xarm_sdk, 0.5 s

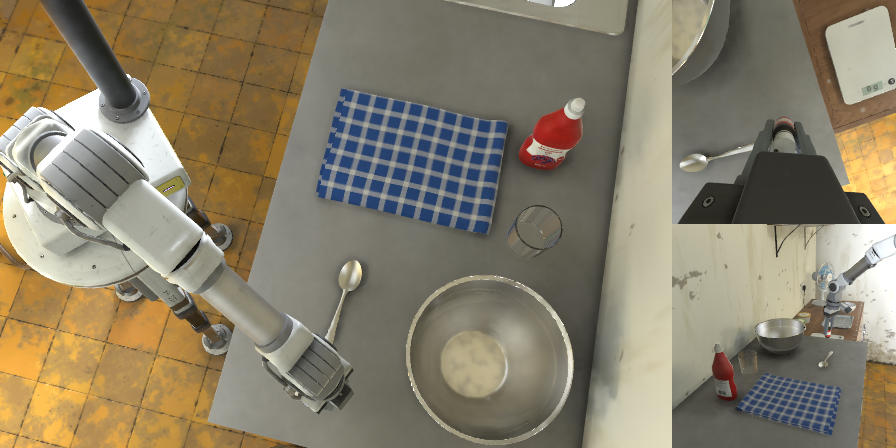R 551 197 78, 16 6 -98, 33 -94 0, 28. Camera 596 167 1174, -25 16 -96, 52 85 0
arm.set_servo_cartesian([551.0, 197.1, 78.5, -179.8, -10.0, 19.4])
arm.set_gripper_position(297)

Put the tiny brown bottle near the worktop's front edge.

arm.set_servo_cartesian([476.5, 110.4, 64.2, -180.3, -9.9, 13.0])
arm.set_gripper_position(174)
